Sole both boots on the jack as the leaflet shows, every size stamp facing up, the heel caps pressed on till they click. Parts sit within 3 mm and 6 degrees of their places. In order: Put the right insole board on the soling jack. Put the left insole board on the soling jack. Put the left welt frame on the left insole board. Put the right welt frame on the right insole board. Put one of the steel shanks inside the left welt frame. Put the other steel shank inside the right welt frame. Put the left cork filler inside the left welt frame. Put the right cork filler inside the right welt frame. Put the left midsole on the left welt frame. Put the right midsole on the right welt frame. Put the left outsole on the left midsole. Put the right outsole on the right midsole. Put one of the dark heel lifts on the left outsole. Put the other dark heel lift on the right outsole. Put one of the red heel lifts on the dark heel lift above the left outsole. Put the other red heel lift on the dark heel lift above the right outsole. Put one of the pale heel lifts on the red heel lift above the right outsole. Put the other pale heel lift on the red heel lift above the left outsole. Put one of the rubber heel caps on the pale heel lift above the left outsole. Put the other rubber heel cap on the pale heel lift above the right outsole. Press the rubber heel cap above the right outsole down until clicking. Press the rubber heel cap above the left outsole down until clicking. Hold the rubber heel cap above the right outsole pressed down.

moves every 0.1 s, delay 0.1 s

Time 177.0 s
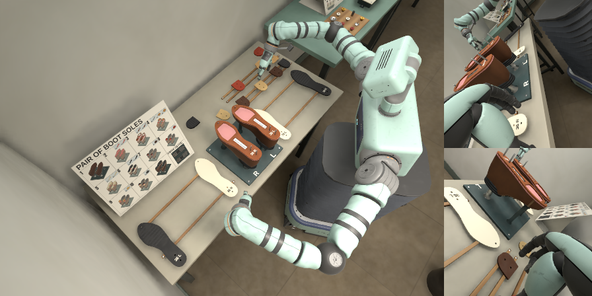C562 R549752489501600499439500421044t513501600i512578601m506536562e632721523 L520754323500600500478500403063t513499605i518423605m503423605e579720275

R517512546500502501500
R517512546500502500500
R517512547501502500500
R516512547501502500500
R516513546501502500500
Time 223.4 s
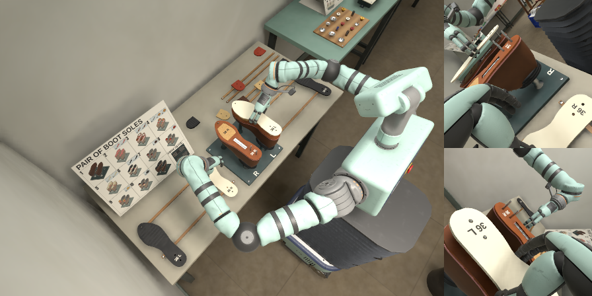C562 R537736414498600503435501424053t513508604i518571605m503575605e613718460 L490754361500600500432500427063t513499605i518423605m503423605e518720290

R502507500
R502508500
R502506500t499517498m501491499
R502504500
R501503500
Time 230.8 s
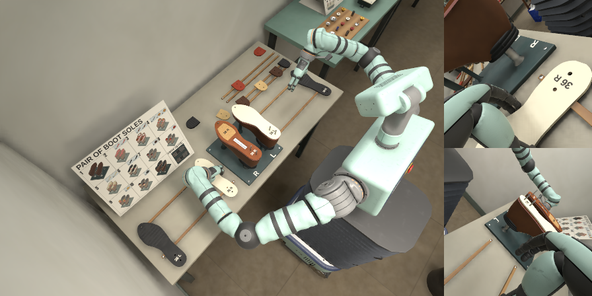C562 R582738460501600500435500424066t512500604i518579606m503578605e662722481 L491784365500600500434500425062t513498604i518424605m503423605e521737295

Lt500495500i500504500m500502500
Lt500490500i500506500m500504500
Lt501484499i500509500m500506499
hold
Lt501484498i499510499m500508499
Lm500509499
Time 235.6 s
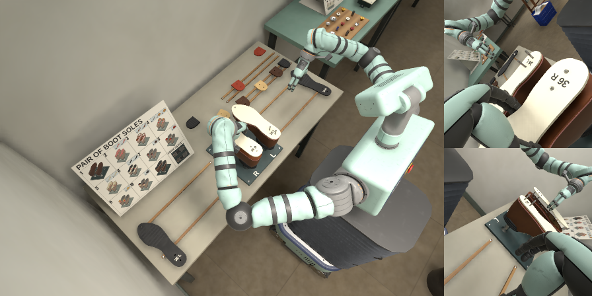C562 R582738460501600500435500424066t512500604i518579606m503578605e662722481 L514736389495600504432500427054t513493605i517429605m504425606e513717306

L501502500t500483499i501509500m499507499
L502507500500501499500
L502508499
L501506499500500500500
L501504500
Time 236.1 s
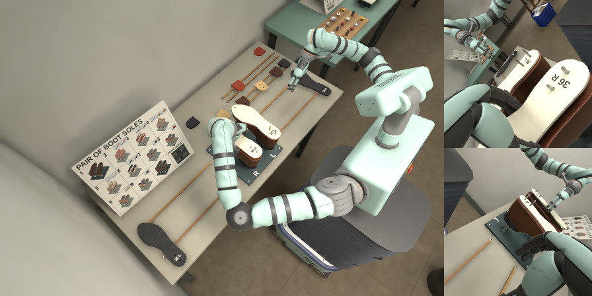C562 R582738460501600500435500424066t512500604i518579606m503578605e662722481 L514740389496600504431500427054t513493605i519429606m503425606e514719305

L501502500
L501501500
hold
L501499499
L501499499
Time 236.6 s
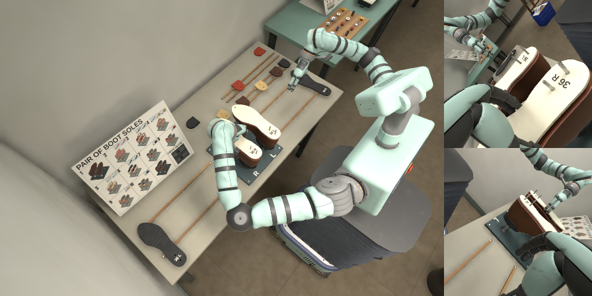C562 R582738460501600500435500424066t512500604i518579606m503578605e662722481 L514741390496600504432500427054t513493605i519429606m503425606e514720306

L501500499
hold
L501501499
L501502500
L501501500
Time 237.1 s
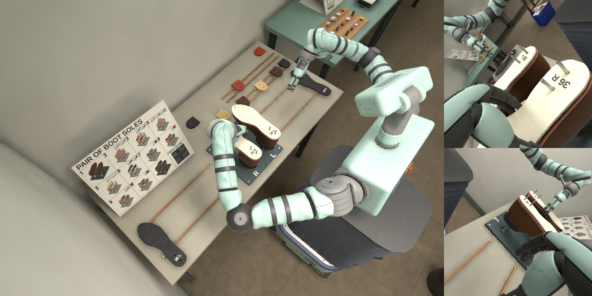C562 R582738460500600500435500424066t512500604i518579606m503578605e662722481 L514742389496600504432500427054t513493605i519429606m503425606e514720305

L501499499499500500500
hold
hold
Lt500488499i499507499m501506499
Lt500496500i500502500m500502500
Lt500501500i500499500m500499500
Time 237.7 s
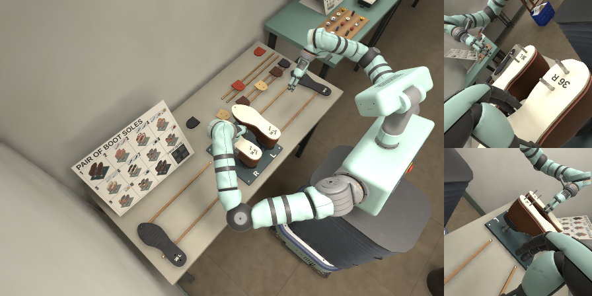C562 R582738460501600500435500424066t512500604i518579606m503578605e662722481 L514743389496600503432499427054t513493605i518429606m503425605e514720306

Lt500501500i500499500
Lt500501500i500498500m500498500
Lt500502500i500498500m500497500
Lt500502500i500497500
Lm500499500
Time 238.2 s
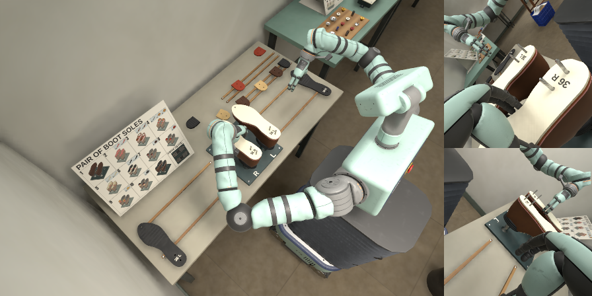C562 R582738460500600500435500424066t512500604i518579606m503578605e662722481 L514743389496600503432499427061t513497605i518425606m503421606e514720306

Lt500502500i500497500
L501492499i500497500
L502485499t500502500i499498500
L502483499
L501484499
L501490499
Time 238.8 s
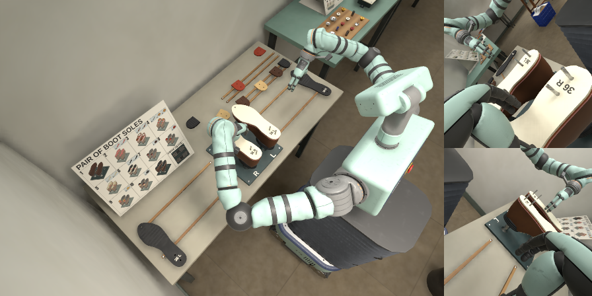C562 R582738460500600500435500424066t512500604i518579606m503578605e662722481 L515737389496600503432499427065t513499605i518422606m503421606e513716306

hold
L501498499
hold
hold
Le500513507
Le501523512
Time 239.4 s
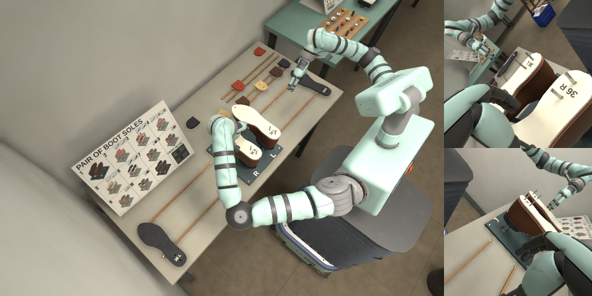C562 R582738460500600500435500424066t512500604i518579606m503578605e662722481 L515736389496600503432499427065t512499605i518422606m503421606e513718307

Le502525514
L500499499500499500500t500501500i500499500e502519511
L498499496500496500500e502510502
L495499492500493500500
L492499488500489500500
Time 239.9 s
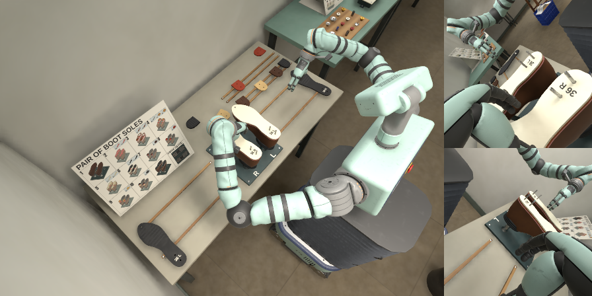C562 R582738460500600500435500424066t512500604i518579606m503578605e662722481 L513736388496600503436500423066t512500605i518422606m503421606e514726308

L489500484500485500500
L487500483500482500500
L487501482500481500500
L487501482500482501500
L486501482500482501500
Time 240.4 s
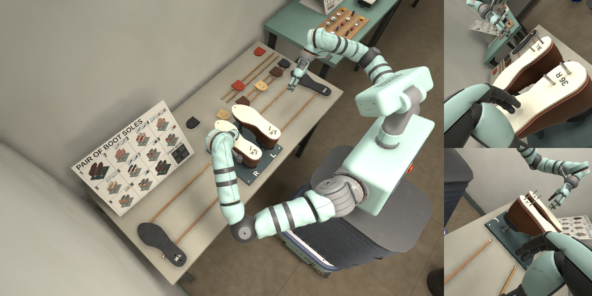C562 R582738460500600500435500424066t512500604i518579606m503578605e662722481 L506737378495600502464500407066t512501605i518422606m503421606e518725295

L486501482500481500500e507501481
L487501482500481500500
L486502482500482500500
L486502481500482501500
L486503481500481501500
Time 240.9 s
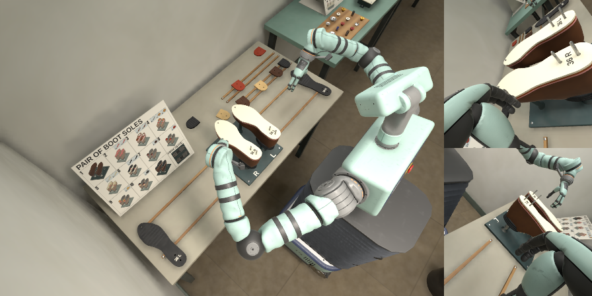C562 R582738460500600500435500424066t512500604i518579606m503578605e661722481 L497739368494600500500500400066t512501605i518422606m503421606e523723283

L486503481500481500500
L486503480500482500500
L486504480500482501500e508502488
L485505480500482501500
L485505480500481500500
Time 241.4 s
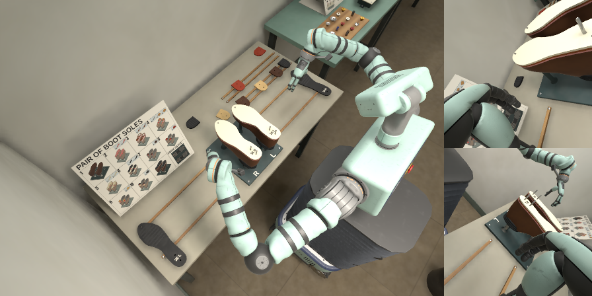C562 R582738460500600500435500424066t512500604i518579606m503578605e661722481 L490741359494600499531501405066t512501605i518422606m503421606e527723275

L485505480500481500500
L485506479500482501500
L485506479500482501500
L485507479500481501500
L484507479500481501500e505504495
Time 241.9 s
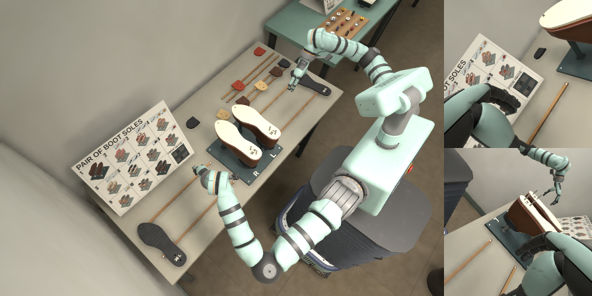C562 R582738460500600500435500424066t512500604i518579606m503578605e661722481 L480746346495600498566502425066t512501605i518422606m503421606e533723268

L484507479500481500500e503505498
L484507479500482500500e503503497
L485508479500482501500
L485508479500481501500
L485507479500481500500
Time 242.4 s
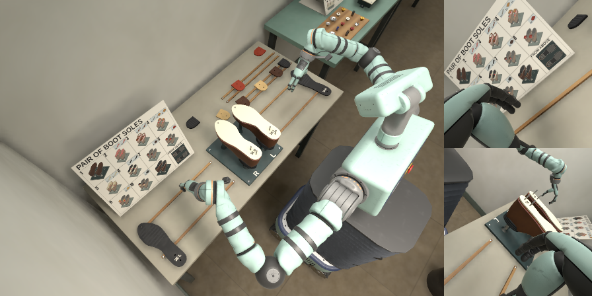C562 R581738460501600500435500424066t512500604i518579606m503578605e661722481 L470751334496600497588502453066t512501605i518422606m503421606e535725266

L486507480501482500500
R501499500 L486508480501482501500
L486508480500481501500
L486507481500481500500
L486507481500482500500
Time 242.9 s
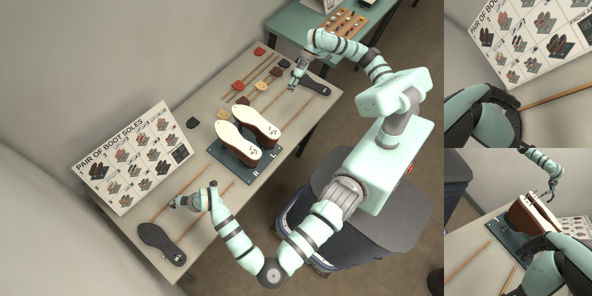C562 R581738460501600500435500424066t512500604i518579606m503578605e661722481 L461756323497600497599503487066t512501605i518422606m503421606e535724265

L486506482500482501500e495504507
L487506482500481501500e494504508
L487507482501481500500
L487507483501482500500
L488506483500482500500e493507511
